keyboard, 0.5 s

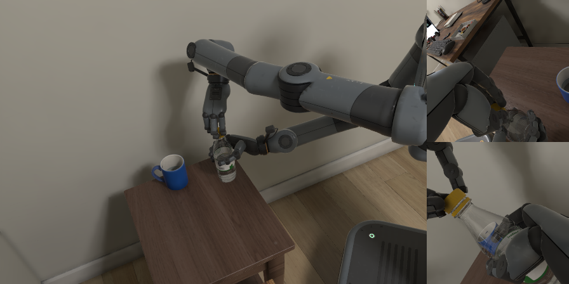R -99 874 907, -79 18 -59, -60 -1 80, 27, tips 16 23 122, 25 67 123, 6 67 123, -15 74 120. L -93 764 920, -1 100 1, 18 -1 98, 12, tips 18 -33 122, 24 -54 122, 6 -70 125, -14 -60 120. Camera 987, -8 66 75, 99 13 0

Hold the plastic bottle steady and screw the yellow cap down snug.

R> x15 thumb 2 0 1 ring 0 1 1 L> d2 w3 e14 x12 index -1 -1 2 middle 0 4 -1 ring 1 2 -1
